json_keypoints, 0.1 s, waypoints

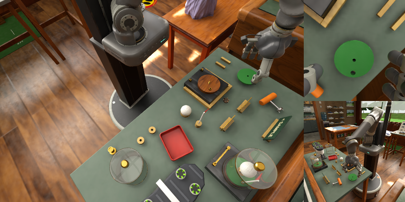R 563 194 942, -1 2 -100, -51 86 2, 100, tips 0 -62 176, 30 60 178, 0 61 178, -30 60 178. Base. Camera 582 -382 1501, -37 31 -88, 74 66 -8
{"arm": {"points": [564.5, 191.7, 1061.5, 593.8, 142.6, 940.0, 532.0, 245.7, 943.0], "thumb": [0.0, -62.5, 175.7], "index": [30.3, 60.5, 178.1], "middle": [0.0, 61.1, 178.4], "ring": [-30.3, 60.4, 178.2]}, "base": [0.0, 0.0, 0.000]}

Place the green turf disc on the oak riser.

{"arm": {"points": [564.6, 193.6, 1021.5, 593.4, 143.8, 900.4, 533.4, 247.6, 902.8], "thumb": [0.0, -62.8, 175.7], "index": [30.3, 61.4, 178.1], "middle": [0.0, 60.4, 178.4], "ring": [-30.3, 60.3, 178.3]}}
